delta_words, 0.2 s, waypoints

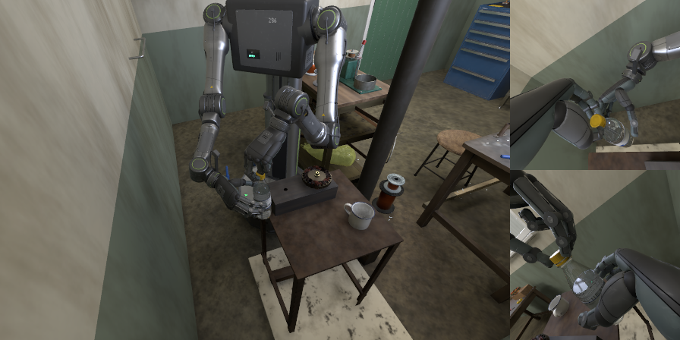R -17 639 575, 92 36 14, 15 0 -99, 88, tips 18 3 148, 25 108 149, 5 109 149, -15 110 145, -33 111 128. L -13 528 575, 0 100 0, 79 0 61, 22, tips 16 -34 147, 29 -73 149, 7 -75 149, -12 -51 66, -26 -50 60. Camera 1561, -4 67 74, 100 5 0

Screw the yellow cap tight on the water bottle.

R right 0 open 1t500499500i500500500m500500500r500500500l500500500 L left 2 up 1 away 1 tipaway 0 close 15t504471490i497515495m500513494r500500500l501500500
